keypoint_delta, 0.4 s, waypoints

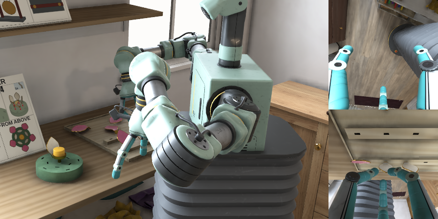R -64 750 1872, 23 95 -23, 94 -16 29, 25, tips 0 -21 147, 18 10 146, -18 10 147. L -12 573 1129, 0 100 0, -10 0 99, 142, tips 0 82 147, 71 -41 147, -71 -41 147. Base. Camera 862, 2 35 94, 100 -6 0

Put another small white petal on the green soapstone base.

R508501505505498503496499500i500500500m499500500 L499500499 B500500500
